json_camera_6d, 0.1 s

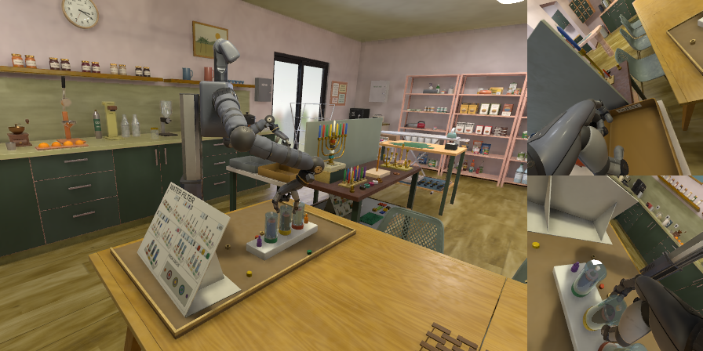R 94 144 1171, -3 96 27, -99 -7 13, 50, tips 15 14 124, 24 79 125, 7 79 125, -10 40 66, -21 39 59. L 126 -175 1932, -3 96 26, -92 -13 36, 28, tips 16 -17 107, 16 -77 108, 6 -44 74, -10 -40 66, -21 -39 59. Base. Camera 1361, 3 -96 -27
{"right": {"position": [0.094, 0.144, 1.171], "rotation": [-0.147, 0.260, -0.954, -0.989, -0.070, 0.133], "gripper": 0.050, "thumb": [0.015, 0.014, 0.124], "index": [0.024, 0.079, 0.125], "middle": [0.007, 0.079, 0.125], "ring": [-0.010, 0.040, 0.066], "little": [-0.021, 0.039, 0.059]}, "left": {"position": [0.126, -0.175, 1.932], "rotation": [-0.384, 0.231, -0.894, -0.923, -0.132, 0.362], "gripper": 0.028, "thumb": [0.016, -0.017, 0.107], "index": [0.016, -0.077, 0.108], "middle": [0.006, -0.044, 0.074], "ring": [-0.010, -0.040, 0.066], "little": [-0.021, -0.039, 0.059]}, "base": [0.000, 0.000, 0.000]}

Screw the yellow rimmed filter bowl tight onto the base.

{"right": {"position": [0.094, 0.144, 1.170], "rotation": [-0.083, 0.264, -0.961, -0.996, -0.050, 0.072], "gripper": 0.033, "thumb": [0.015, 0.017, 0.124], "index": [0.024, 0.074, 0.125], "middle": [0.007, 0.077, 0.125], "ring": [-0.010, 0.041, 0.066], "little": [-0.021, 0.039, 0.059]}, "left": {"position": [0.125, -0.175, 1.932], "rotation": [-0.384, 0.231, -0.894, -0.923, -0.132, 0.362], "gripper": 0.028, "thumb": [0.016, -0.017, 0.106], "index": [0.016, -0.076, 0.107], "middle": [0.006, -0.044, 0.074], "ring": [-0.010, -0.041, 0.066], "little": [-0.021, -0.039, 0.059]}, "base": [0.000, 0.000, 0.000]}
